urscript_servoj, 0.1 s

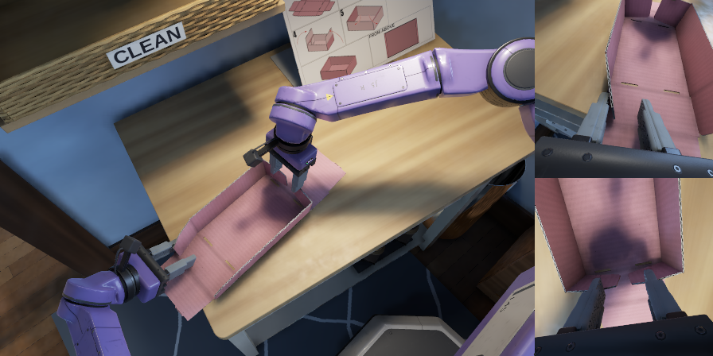R joints 113 10 58 72 102 81 -65, 568 -14 854, 1 11 -99, 100 2 1, 53. L joints 87 49 74 59 131 86 -123, 607 253 810, 2 -82 -57, -100 -2 -1, 40. Torso joints 616. Base. Camera 262 271 1618, 38 -29 -88, -68 -73 -5
servoj([1.9761, 0.1732, 1.0174, 1.2487, 1.7827, 1.4214, -1.1342]) # right
rq_move(111) # right
servoj([1.5183, 0.8491, 1.2930, 1.0212, 2.2809, 1.4988, -2.1512]) # left
rq_move(148) # left
set_torso([0.616])
set_base([0.000, 0.000, 0.0000])

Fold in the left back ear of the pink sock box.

servoj([1.9532, 0.1649, 1.0114, 1.2334, 1.7837, 1.4155, -1.1401]) # right
rq_move(108) # right
servoj([1.5427, 0.9550, 1.2941, 1.2657, 2.2840, 1.3525, -2.0174]) # left
set_torso([0.615])
set_base([0.000, 0.000, 0.0003])
